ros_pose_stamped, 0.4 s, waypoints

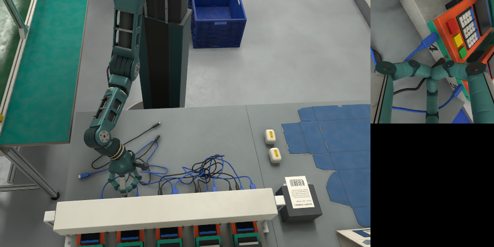R 574 152 53, 56 29 -78, 74 -60 31, 1, tips 0 -10 137, 6 3 134, -9 5 137. Base. Camera 838 427 1086, -50 -15 -85, -35 94 4
pose: {position: {x: 0.5743, y: 0.1521, z: 0.0530}, orientation: {x: 0.829, y: 0.449, z: 0.334, w: 0.009}}
gripper: {position: 0.0013}
thumb: {thumb_x: 0.0000, thumb_y: -0.0096, thumb_z: 0.1370}
index: {index_x: 0.0055, index_y: 0.0032, index_z: 0.1340}
middle: {middle_x: -0.0095, middle_y: 0.0055, middle_z: 0.1368}
base: {forward: 0.0000, left: 0.0000, turn_left: 0.000}

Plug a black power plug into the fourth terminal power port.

pose: {position: {x: 0.5802, y: 0.1513, z: 0.0493}, orientation: {x: 0.829, y: 0.449, z: 0.334, w: 0.009}}
gripper: {position: 0.0000}
thumb: {thumb_x: 0.0000, thumb_y: -0.0037, thumb_z: 0.1324}
index: {index_x: 0.0022, index_y: 0.0012, index_z: 0.1312}
middle: {middle_x: -0.0016, middle_y: 0.0005, middle_z: 0.1305}
